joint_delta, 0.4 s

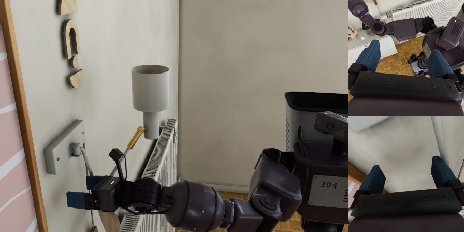R joints 92 25 85 66 55 32 46, 552 -788 1498, -6 -100 -7, -98 7 -17, 93. L joints 104 44 -18 87 -43 89 -20, 353 48 1722, -30 -81 -50, -88 43 -18, 94. Torso joints 340. Camera 1256 -441 2018, -91 -14 -38, -15 99 1

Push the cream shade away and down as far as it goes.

R523495405453424680576460 L501500499501500499501500
